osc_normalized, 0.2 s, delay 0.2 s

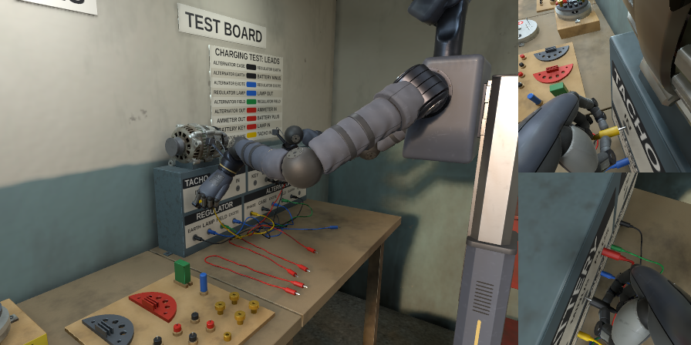R 636 16 165, 42 52 -74, 0 -82 -58, 0, tips 18 37 106, 18 57 108, 7 45 63, -10 43 56, -22 41 51. L 636 386 162, 46 -22 -86, 3 -96 26, 1, tips 18 -36 106, 21 -57 109, 7 -45 62, -10 -43 56, -22 -42 51. Base. Camera -128 1115 496, 59 -78 -21, -80 -60 0

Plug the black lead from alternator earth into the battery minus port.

[0.045, 0.000, 0.010, 0.000, -0.011, -0.017, 0.99, 0.000, 0.000, 0.000, 0.000, 0.000, 0.000, 0.000, 0.000, 0.000, 0.000, 0.000, 0.000, 0.000, 0.000, 0.000, 0.046, -0.005, 0.011, 0.001, -0.021, 0.010, 1.00, 0.000, -0.026, -0.029, 0.007, 0.024, -0.028, 0.000, 0.000, 0.000, 0.000, 0.000, 0.000, 0.000, 0.000, 0.000, 0.000, 0.000, 0.000]
